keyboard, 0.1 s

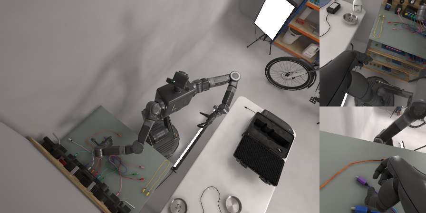R -270 1678 543, -29 90 33, 74 -1 67, 10, tips 17 30 107, 18 65 108, 7 43 74, -10 40 66, -21 39 59. L 542 1462 698, -68 66 31, 18 -27 95, 96, tips 15 12 123, 21 -106 124, 4 -106 125, -13 -107 122, -28 -104 102. Base. Camera 1720, 11 87 48, 99 -13 0

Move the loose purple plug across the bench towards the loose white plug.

R> a2 f4 w6 q1
